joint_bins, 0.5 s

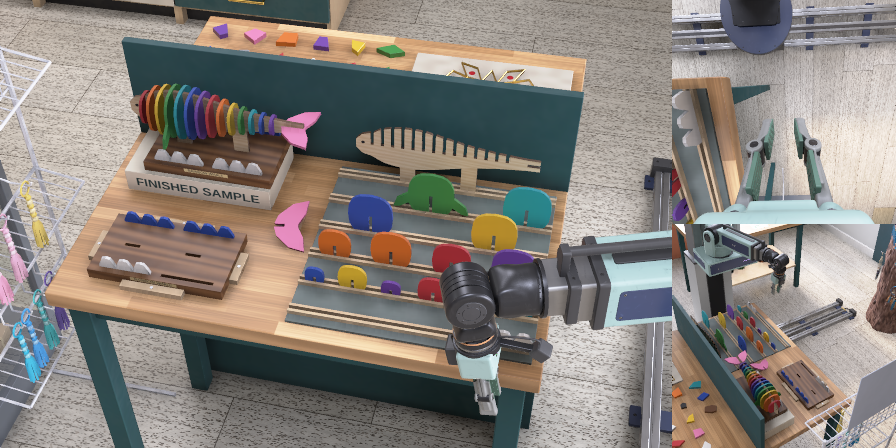R joints -18 88 16 11 4 -100 19, 466 154 82, -20 0 -98, 0 100 0, 26. Torso joints 654. Base. Camera 416 1104 1384, 20 -68 -70, -97 -25 -4

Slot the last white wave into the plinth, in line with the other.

127 128 128 128 128 128 129 69 128 129 36 127
